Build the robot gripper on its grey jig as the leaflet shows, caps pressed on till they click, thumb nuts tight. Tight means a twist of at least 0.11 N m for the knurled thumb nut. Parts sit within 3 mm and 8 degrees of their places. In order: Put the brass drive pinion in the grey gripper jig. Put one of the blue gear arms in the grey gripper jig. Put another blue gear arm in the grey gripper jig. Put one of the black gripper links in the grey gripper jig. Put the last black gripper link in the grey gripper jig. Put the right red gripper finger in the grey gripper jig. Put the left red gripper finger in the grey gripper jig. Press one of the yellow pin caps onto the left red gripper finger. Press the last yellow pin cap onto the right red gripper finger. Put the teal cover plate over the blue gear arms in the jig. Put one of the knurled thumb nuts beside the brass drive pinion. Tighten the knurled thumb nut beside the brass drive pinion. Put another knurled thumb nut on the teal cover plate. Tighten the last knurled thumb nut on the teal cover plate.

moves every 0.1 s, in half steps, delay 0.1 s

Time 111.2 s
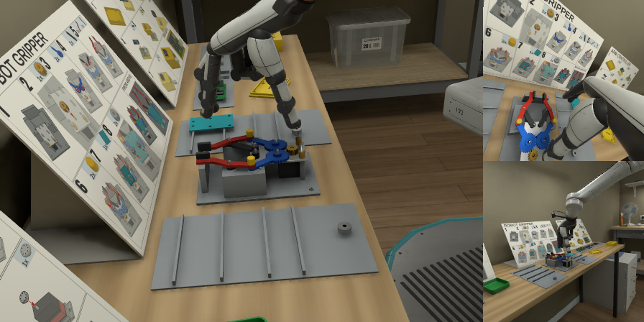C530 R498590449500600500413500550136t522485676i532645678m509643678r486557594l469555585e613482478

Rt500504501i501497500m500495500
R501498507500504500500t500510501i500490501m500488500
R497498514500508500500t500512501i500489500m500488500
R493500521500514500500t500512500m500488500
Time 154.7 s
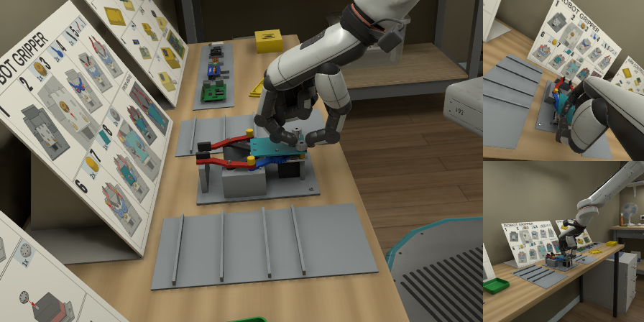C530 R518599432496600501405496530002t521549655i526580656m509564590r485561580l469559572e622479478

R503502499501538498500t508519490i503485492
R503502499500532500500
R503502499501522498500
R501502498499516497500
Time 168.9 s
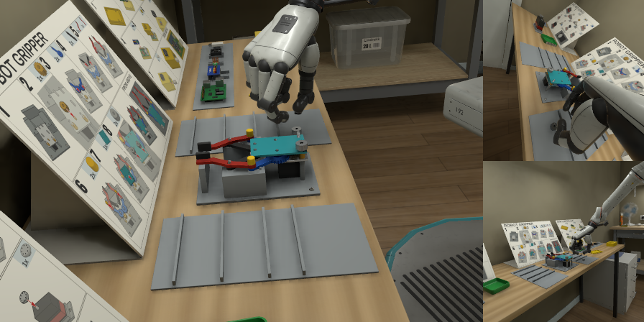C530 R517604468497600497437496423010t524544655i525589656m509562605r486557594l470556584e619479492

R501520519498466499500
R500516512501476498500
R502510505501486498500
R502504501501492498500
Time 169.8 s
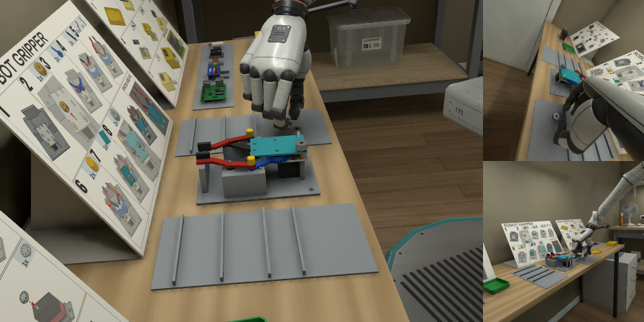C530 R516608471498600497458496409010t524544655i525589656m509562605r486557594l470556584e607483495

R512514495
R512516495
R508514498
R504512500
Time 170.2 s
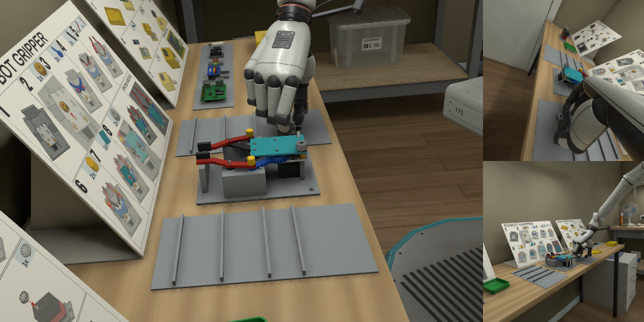C530 R518611470498600497458496409010t524544655i525589656m509562605r486557594l470556584e607483495

R503508499
R503506499
hold
hold
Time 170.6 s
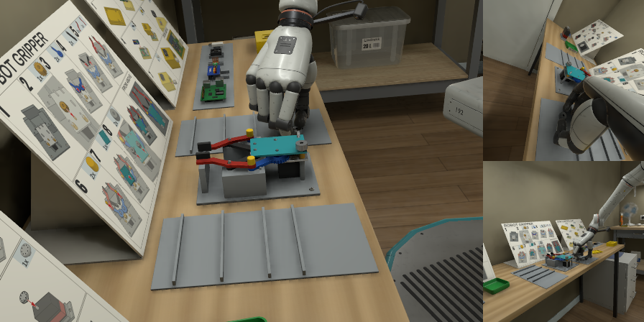C530 R519614470498600497458496409010t524544655i525589656m509562605r486557594l470556584e606483495

hold
Rt500505500i500495501
hold
Rt500504500i500495500
Rt500503500i501494500
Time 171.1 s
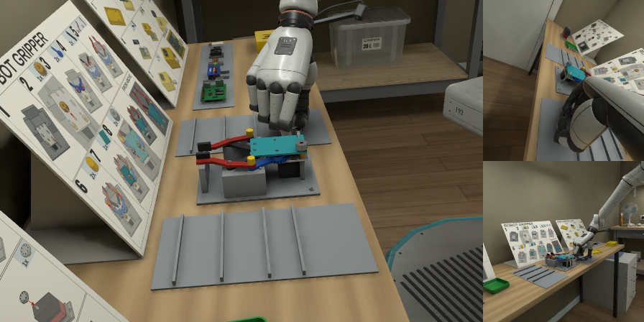C530 R519614470498600497458496409005t524548655i525586657m509562605r486557594l470556584e606483495

Rt500499499i500498499r500500499
Rt501501498i501496497m500500496r500500496l500500497
Rt501502498m500499495l501501496
Rt501505499i501496499m500500495r500500496
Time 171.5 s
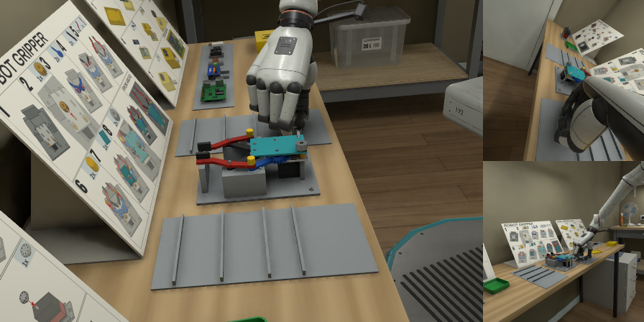C530 R519614470498600497458496409004t524547654i525583657m509562604r486557592l470556583e606483495

Rt500504499m500500495r500500496l501501496
Rm500500495r500500496
Rm500500496r500501496l500501497
R500494500m500500496r500501496l500501497
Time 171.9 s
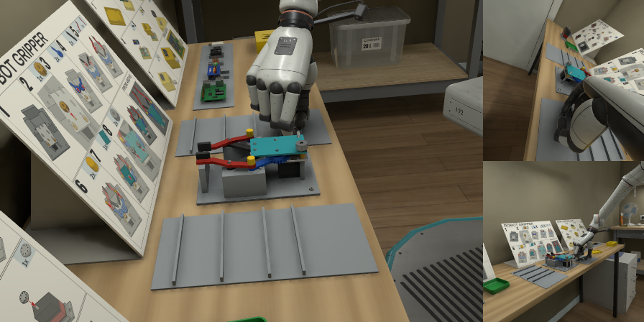C530 R519614470498600497458496409003t525548654i526583657m509561597r486557587l470557578e606483495

R501490498
R500482491500502500500m500501497r499501497l500501498
R501474482500504500500
R499464470500506500500m500501499r499502499
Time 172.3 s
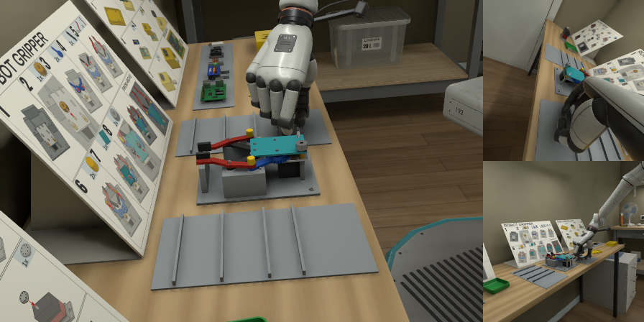C530 R519612469498600497457496410003t525548654i526583657m509562593r486558583l470558575e607483494

R498456458499508502500
R496452445499510502500
R496450434500512500500
R495456431500512500500
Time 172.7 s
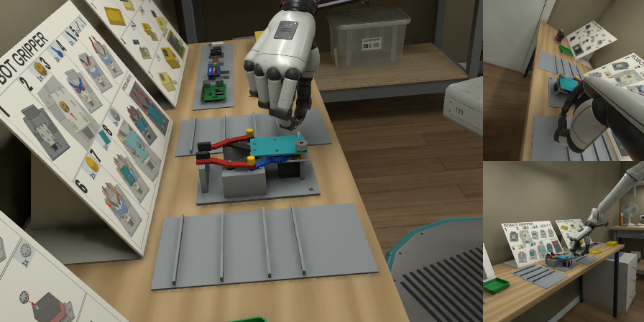C530 R518603460498600496452496412003t525548654i526583657m509563592r486560582l469559574e614480491

R497462435499510502500
R499472444499508502500
R497484455499506502500
R499496470497504501500
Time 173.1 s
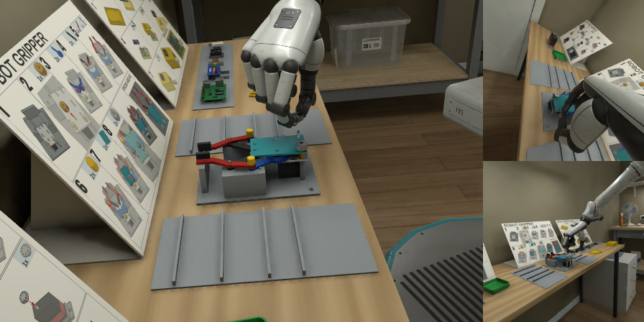C530 R517595446498600497445497416003t525548654i526583657m509563592r485560582l469559574e620479488

R501504482497504501500
R501506494
R501502498
hold
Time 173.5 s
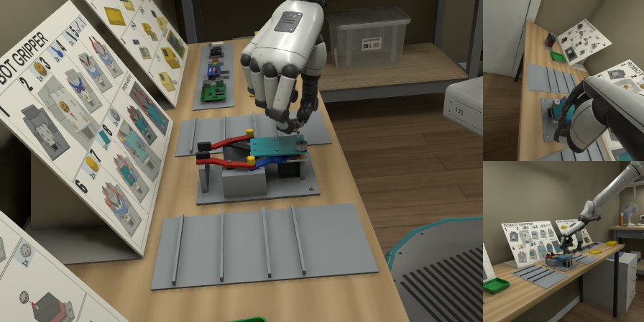C530 R517596441497600497443496418003t525548654i526583657m509563592r485560582l469559574e620479487

hold
hold
R502502501
R502504501501500503500
R502506501
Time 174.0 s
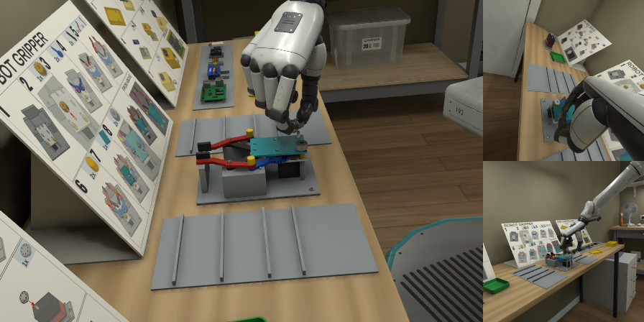C530 R517596441497600496443495418003t525548654i526583657m509563592r485560582l469559574e619479487

R502504501
R502504501
R502506501
R502508501
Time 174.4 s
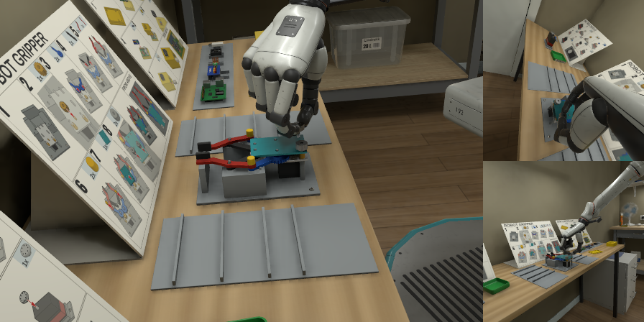C530 R517597441496600497443495418003t525548654i526583657m509563592r485560582l469559574e619479487

R500508500
R500506500
hold
hold
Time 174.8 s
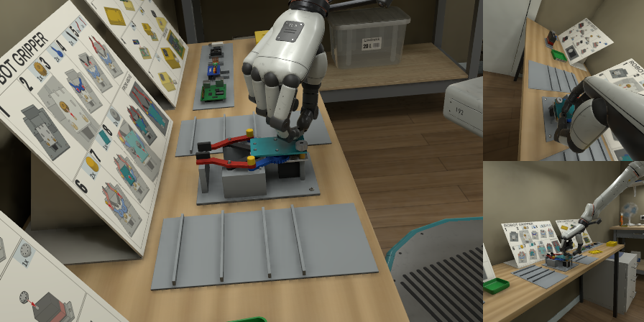C530 R517599441496600497443495418003t524548654i526583657m509563592r485560582l469559574e618479487

R503498504500518500500
R503498504500538500500
R503498502502544501500
R503500502502542501500t501503499i500497498r500501499
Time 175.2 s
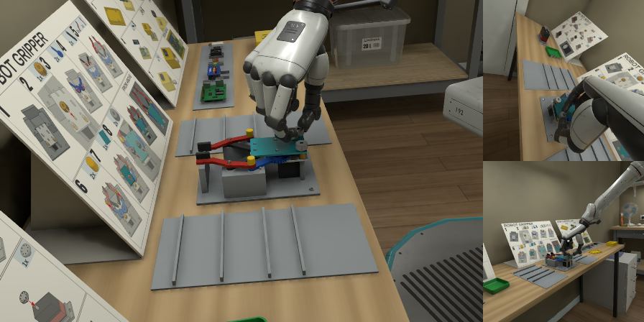C530 R517599441496600497432495427003t524548654i526583657m509563592r485560582l469559574e621479487

R502498501501528503500t500501500i500499500r500500499
R502498501t500499500i500501500r500499500
Rt500499500i500501500
Rt500498500i500502500
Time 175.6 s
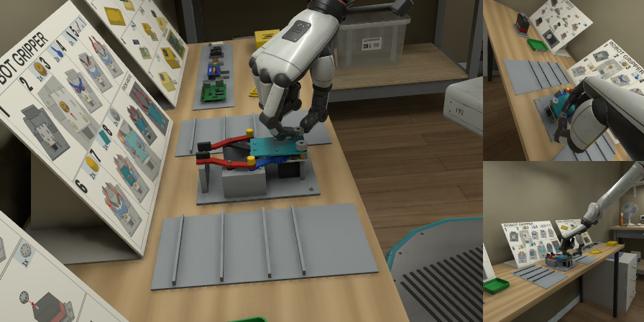C530 R517599442495600498418495443005t524547655i526584657m509563592r486559582l469559574e626478487

Rt501497500i500502500r500501500
Rt501497500i500503500
Rt500499500i499503500m500499505r500499503l500498503
Rm500499508r500499503l500498505
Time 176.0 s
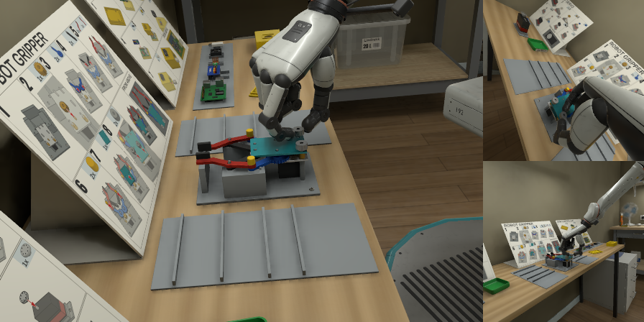C530 R517599442495600499418495442009t525544655i525587657m509563592r486559582l469559574e626478487

Ri500501499m499500509r500496505l500500505
Rt500499500i500501499m499500507r500497505l500500504
R502496501t500494500i499506499m500500503r500498504
R502492501t499488502i498511500m500500503r500500503l501500502
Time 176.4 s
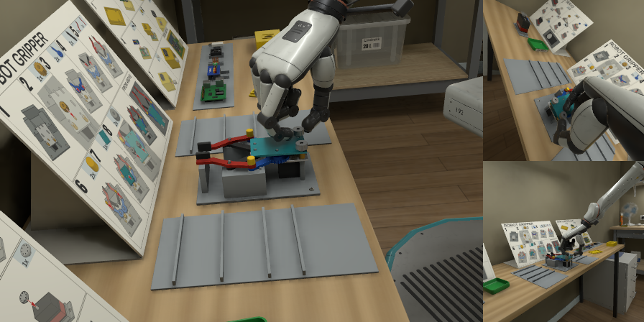C530 R517599442495600499418495442010t524544655i525590657m509562603r486555589l469557581e626478487

R502486501500498500500t496485508i497515508r500501502l501500502
R503482502501496498500t496486515i498516519m500500502r500501502
R504480505501496498500t499487518i499511518r500501502l500499501
R506480506499496497500t503492512i500504509r500501502l500499501
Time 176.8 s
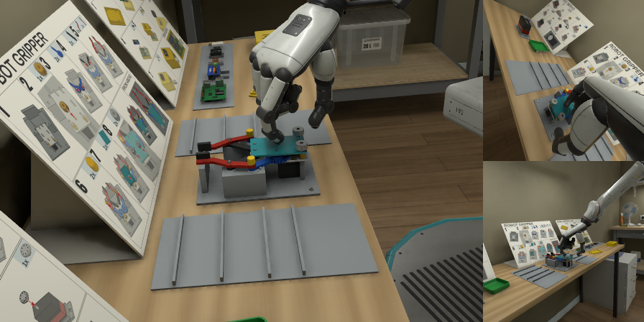C530 R518596442495600499420496441038t520525668i522608672m509562605r486556592l469557583e627478488

R508486507499496497500t501497505i499506504r500501502
R510486508501496498500t501500501i500504502l501499501
R512490507501494498500t499499500
R511496509501494498500t500497500
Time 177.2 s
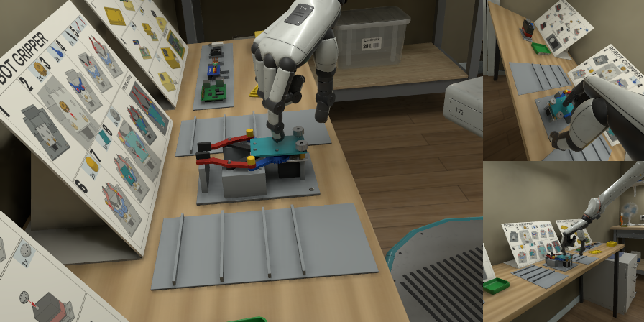C530 R520593443497600499422497438047t522520676i521616679m509562605r486557594l470556584e630477488

R511500509500496496500t499498500i500499499
R511500509
R510500508501498498500
R508504507501498498500
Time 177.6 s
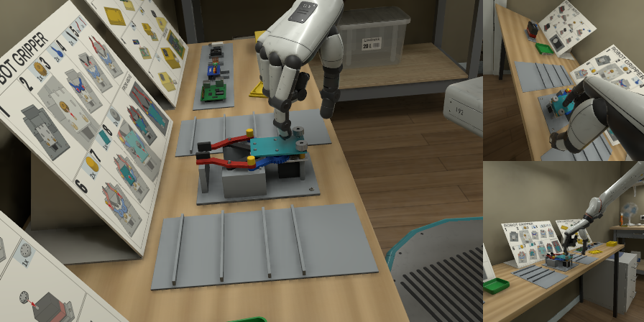C530 R522593445499600499423498436049t522518676i522615678m509562605r486557594l470555584e631477489

hold
hold
hold
R503500502
R507500504
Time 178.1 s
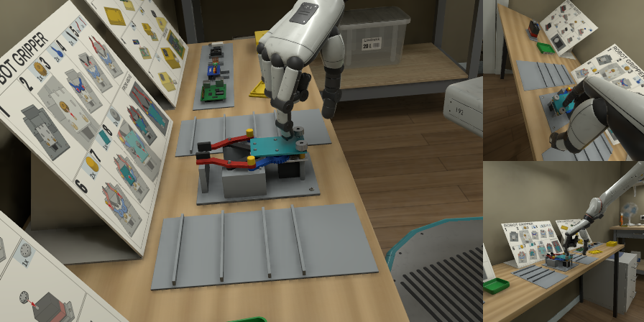C530 R523594445499600500424499435049t521518676i522615678m509562605r486557594l470555584e631477489

R510498508
R510498508
R510498508
R509500509
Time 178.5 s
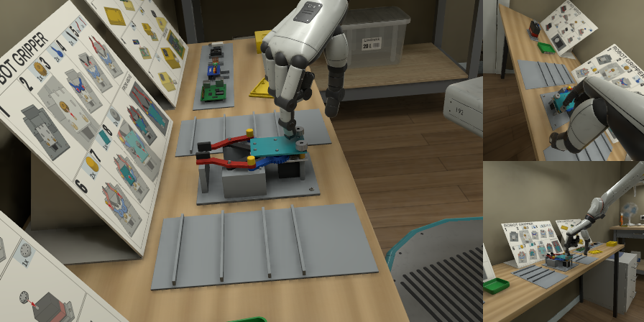C530 R524594446499600500424499435050t521518676i521618678m509562605r486557594l470555584e633477489

R505500512i500496500
R501500514i500493500
R502500517i500491500
R505500516i500490500
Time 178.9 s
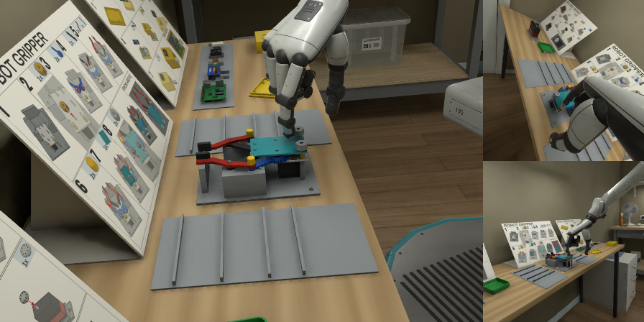C530 R525594448499600499424499435052t521518676i521621678m509562605r486557594l470555584e634477490

R506500515i501488500
R508502511i502487500
R511502509i502487500
R518502505
